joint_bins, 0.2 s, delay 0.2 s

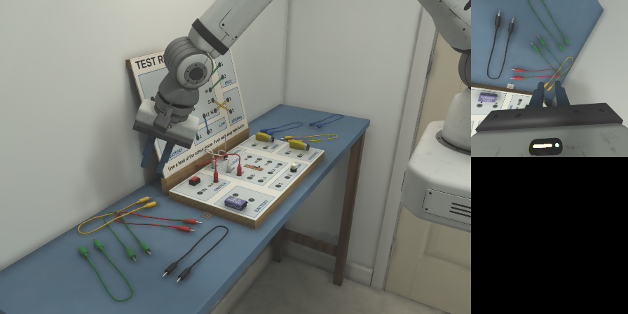R joints -39 44 92 -25 25 -62, 605 391 998, 39 9 -92, 77 51 37, 22. Torso joints 613. Base. Camera 91 908 1346, 48 -77 -43, -85 -53 0

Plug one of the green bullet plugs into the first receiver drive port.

121 140 108 119 144 112 50 128 128 128 128
